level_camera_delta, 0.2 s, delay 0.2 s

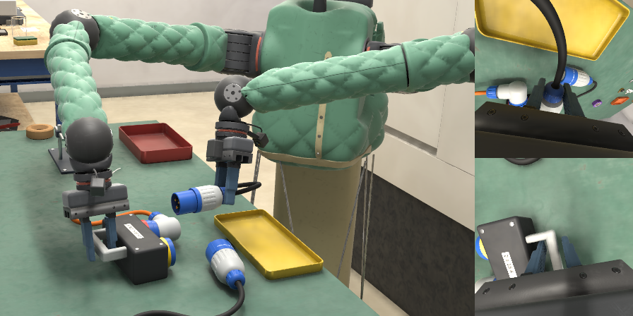R -227 600 1186, 13 97 -22, -87 0 -50, 30. L -4 538 1320, -7 91 -40, 47 -32 -82, 32. Camera 651, 1 32 95, 100 -4 0

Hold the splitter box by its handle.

R499501500500500501473 L500500500500500500490
